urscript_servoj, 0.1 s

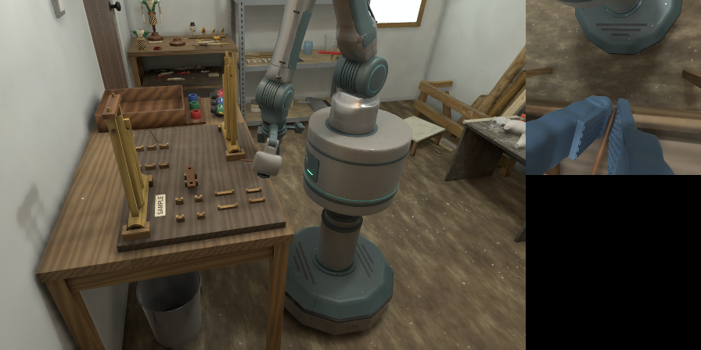R joints -30 23 138 -20 30 63, 321 121 801, -6 -24 -97, 24 94 -25, 4. Torso joints 101. Base. Camera 515 975 1356, -15 -81 -56, -98 18 2
servoj([-0.5305, 0.4029, 2.4111, -0.3484, 0.5307, 1.0991])
rq_move(244)
set_torso([0.101])
set_base([0.000, 0.000, 0.0000])

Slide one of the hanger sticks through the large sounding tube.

servoj([-0.4906, 0.2911, 2.4117, -0.2782, 0.6352, 0.8438])
rq_move(255)
